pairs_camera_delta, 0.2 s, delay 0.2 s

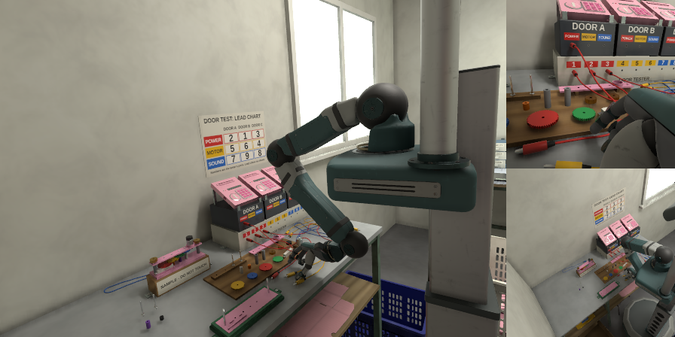R 139 339 919, -59 79 17, -17 -32 93, 46, tips 15 6 123, 15 90 124, 6 43 74. Camera 527, -10 -98 -18

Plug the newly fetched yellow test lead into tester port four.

position x=-1 y=-13 z=-19 rotation rx=-3.8 ry=-1.2 rz=-3.4 grip=+2 thumb thumb_x=-1 thumb_y=-2 thumb_z=+0 index index_x=+0 index_y=+0 index_z=+0 middle middle_x=+0 middle_y=+0 middle_z=+0
